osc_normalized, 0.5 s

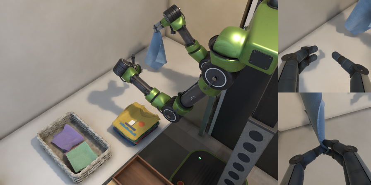R 657 -177 1171, 66 1 -76, 15 98 15, 0, tips 0 -5 141, 12 3 143, -12 4 144. L 650 75 1013, 56 -49 -66, -74 -65 -14, 33, tips 0 26 145, 12 -24 147, -12 -24 147. Base. Camera -140 978 2050, 44 -54 -72, -77 -64 1

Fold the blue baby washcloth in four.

[0.000, 0.000, 0.000, 0.000, 0.000, 0.000, 1.00, 0.000, 0.000, 0.000, 0.000, 0.000, 0.000, 0.000, 0.000, 0.000, 0.000, 0.000, 0.000, 0.000, 0.000, 0.000, 0.48, 0.000, 0.000, 0.000, 0.000, 0.000, 0.000, 0.000, 0.000, 0.000, 0.000, 0.000, 0.000]
